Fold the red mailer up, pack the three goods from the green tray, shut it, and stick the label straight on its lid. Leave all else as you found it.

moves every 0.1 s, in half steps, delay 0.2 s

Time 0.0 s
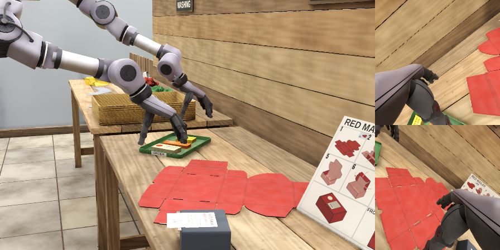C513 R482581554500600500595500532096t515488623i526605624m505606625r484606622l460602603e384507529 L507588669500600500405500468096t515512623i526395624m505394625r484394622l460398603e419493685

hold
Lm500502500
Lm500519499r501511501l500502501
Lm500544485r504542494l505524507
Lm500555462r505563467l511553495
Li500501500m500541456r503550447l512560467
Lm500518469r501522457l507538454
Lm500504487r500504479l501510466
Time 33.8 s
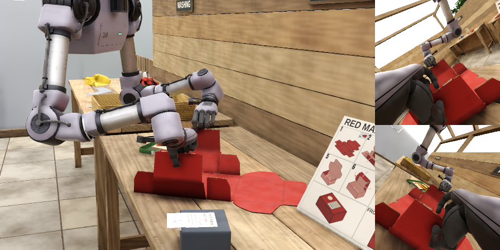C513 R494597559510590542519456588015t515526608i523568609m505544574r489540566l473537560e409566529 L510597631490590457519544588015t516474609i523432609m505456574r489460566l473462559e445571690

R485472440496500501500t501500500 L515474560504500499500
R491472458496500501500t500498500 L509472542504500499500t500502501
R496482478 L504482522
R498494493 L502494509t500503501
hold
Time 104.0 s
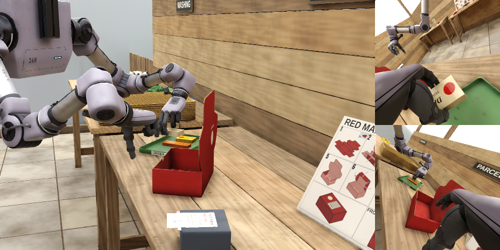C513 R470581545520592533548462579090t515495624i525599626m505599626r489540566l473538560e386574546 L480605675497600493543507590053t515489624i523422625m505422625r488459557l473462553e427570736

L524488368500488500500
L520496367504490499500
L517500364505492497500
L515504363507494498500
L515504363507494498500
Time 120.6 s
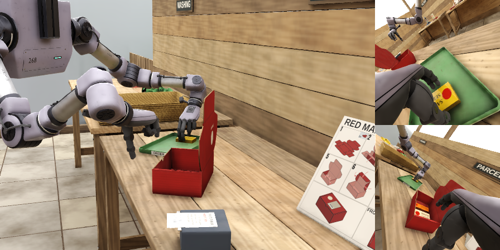C513 R470581545520593532548462579090t515495624i525599626m505599626r489540566l473538560e386574546 L497623725498600496539504592063t515493624i524416625m505415626r489460566l473463559e433558743

Lt500496500i500505500m500506500
L500502500t500496500i500505500m500506500
Lt500501500i500505500m500506500
Lt500497500i500501500m500502499
Lt500492499i500502499m500503498r500500498l500500499
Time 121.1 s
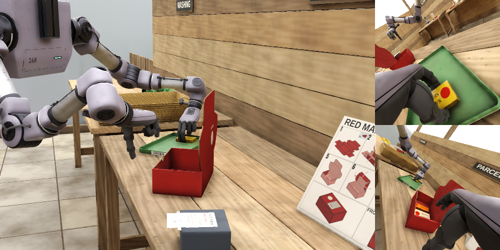C513 R470581545520592533548462579090t515495624i525599626m505599626r489540566l473538560e386574546 L497625725498600497539504592050t515488624i523424625m505424626r489460566l473463559e433559742

Lt501486498i500503499m500503498r500500497l500500497
Lt501486499m500504499
Li500506500m500507499r500500497l500500497
L500494500r500500497l500500498
L500486500l500500498
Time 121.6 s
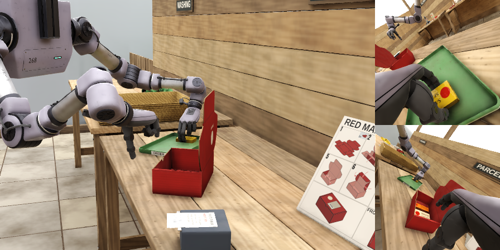C513 R470581545520592533548462579090t515495624i525599626m505599626r489540566l473538560e386574546 L497625725498600497539503592048t515487624i523424625m505424625r489460563l473463557e433559742

L499470496r500500497l500500498
L499452489
L499438473498500499500r500499497l500499498
L501428452496498501500
L499430429495494503500
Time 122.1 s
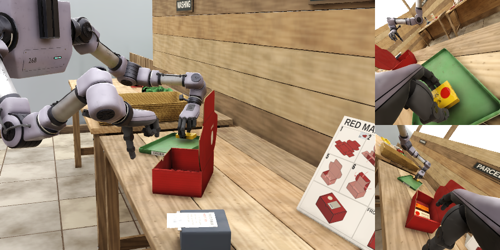C513 R470581545520592533548462579090t515495624i525599626m505599626r489540566l473538560e386574546 L497619723498600497539503592047t515487624i523425626m505425625r489460559l473463554e432555746

L499442406495492503500r500499499l500499499
L496456387493492502500
L496468379491492502500
L496476372491492502500r500499499l500499499
L496480372491492502500
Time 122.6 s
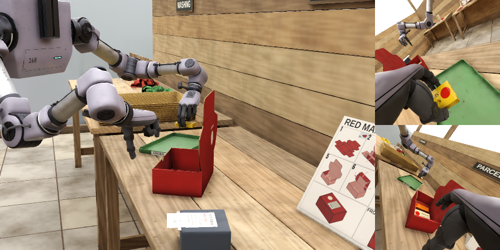C513 R470581545520592533548462579090t515495624i525599626m505599626r489540566l473538560e386574546 L496602702497600493534507594047t515487624i523425626m505425625r488458557l473461552e432552748

L496484370493492502500
L498486371495492503500
L499488369498492501500
L499492367
L499498369502496499500
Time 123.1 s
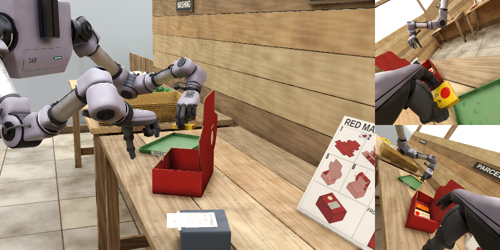C513 R470581545520593532548462579090t515495624i525599626m505599626r489540566l473538560e386574546 L495597671496599487527513595047t515487624i523425626m505425625r488457556l472460551e435571727

L501502369505496497500
L499502369505498497500
L499502367507498498500
L499504367507496498500
L499504367507498498500
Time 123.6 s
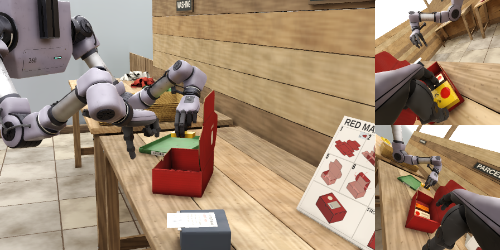C513 R470581545520593532548462579090t515495624i525599626m505599626r489540566l473538560e386574546 L495596631497599489523511597047t515487624i523425626m505425625r488457556l472460551e435582683

L499502375507498498500
L502502388505498497500
L502502411503498497500
L500502438503498497500
L501502465
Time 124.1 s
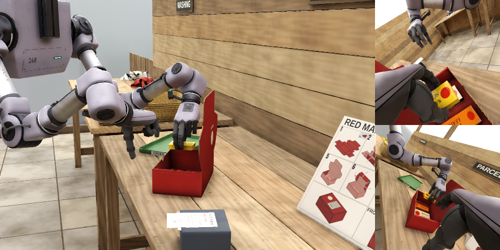C513 R470581545520593532548462579090t515495624i525599626m505599626r489540566l473538560e386574546 L495597598498600495521505598047t515487624i523425626m505425625r488457556l472460551e433573648

L501502488
L501500498
hold
hold
L502512499
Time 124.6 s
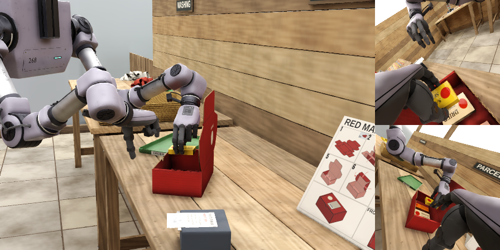C513 R470581545520592533548462579090t515495624i525599626m505599626r489540566l473538560e386574546 L495597588499600497520504598047t515487624i523425626m505425625r488457556l472460551e432569641

L507526498
L509544498500498500500
L507558498
L502566499
L502566501
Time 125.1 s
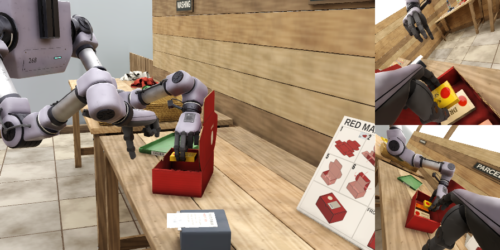C513 R470581545520593533548462579090t515495624i525599626m505599626r489540566l473538560e386574546 L497605588499600496519504598047t515487624i523425626m505425625r488457556l472460551e432570642

L501554502
L499534502
L498522499
L498512499
L500506500
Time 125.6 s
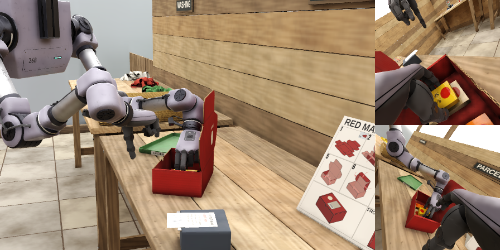C513 R470581545520593533548462579090t515495624i525599626m505599626r489540566l473538560e386574546 L497618588499600496519504598047t515487624i523425626m505425625r488457556l472460551e432572644

hold
hold
hold
L500496500t500494499i500503499m500503499
L500492500t500501500i500501500m500501500
L501484498i500499500m500499500
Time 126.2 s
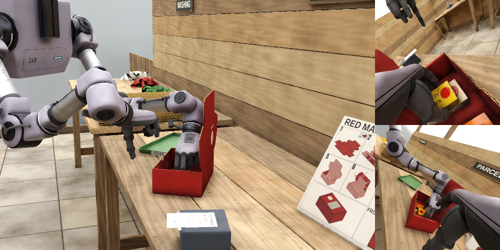C513 R470581545520592533548462579090t515495624i525599626m505599626r489540566l473538560e386574546 L497620588499600496519504598047t515487624i523425626m505425625r488457556l472460551e432572645

L500472500
L502454501t500499500i500498500m500498500
R500498500 L500442506t500501500
R498496499 L502436523498500499500t500505500i500495500m500495500
R496494499501498498500 L504438547494500498500t500507500i501491500m500491500r500502505l500501504
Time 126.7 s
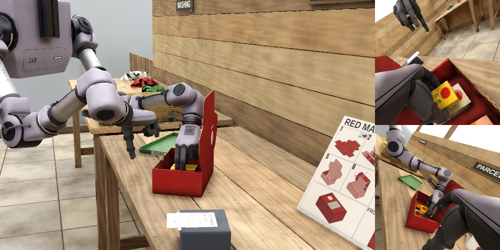C513 R470581545520592533548462579090t515495624i525599626m505599626r489540566l473538560e386574546 L497611588500600496519504598051t515489624i523423626m505423626r488457556l472460551e432571644

R494490498499498496500 L507452579488500499500t500509500i501488500m500488500r500503506
R494486498500498494500 L509468602486502498500t500509500i501488500m500488500r500502508l500501505
R492484498502496494500 L510478621484502498500t500510500i501489500m500489500l500501504
R491482495502496494500 L511482625480502497500t500506500r500500504l500501504
R493482496500496494500 L510484608479504492500t500502500
